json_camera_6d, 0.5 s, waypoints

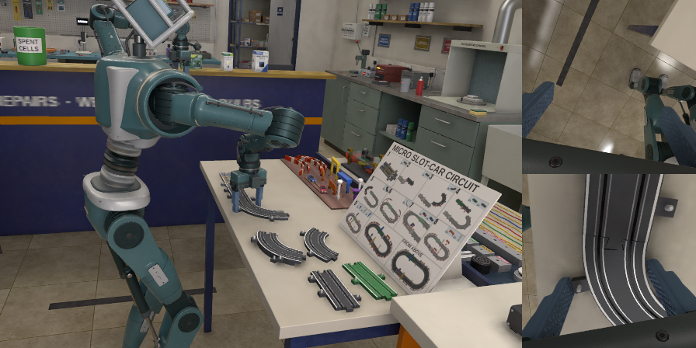R -45 103 1461, -6 94 33, 81 -14 56, 77. L -334 -394 1883, -6 94 33, 50 31 -81, 110. Base. Camera 581, 6 -94 -33
{"right": {"position": [-0.045, 0.103, 1.461], "rotation": [-0.580, -0.306, 0.755, 0.812, -0.144, 0.565], "gripper": 0.077}, "left": {"position": [-0.334, -0.394, 1.883], "rotation": [0.861, -0.115, 0.495, 0.504, 0.311, -0.806], "gripper": 0.110}, "base": [0.000, 0.000, 0.000]}

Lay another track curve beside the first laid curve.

{"right": {"position": [-0.040, 0.083, 1.451], "rotation": [-0.548, -0.315, 0.774, 0.833, -0.129, 0.538], "gripper": 0.083}, "left": {"position": [-0.334, -0.393, 1.883], "rotation": [0.861, -0.115, 0.495, 0.504, 0.311, -0.806], "gripper": 0.110}, "base": [0.000, 0.000, 0.000]}
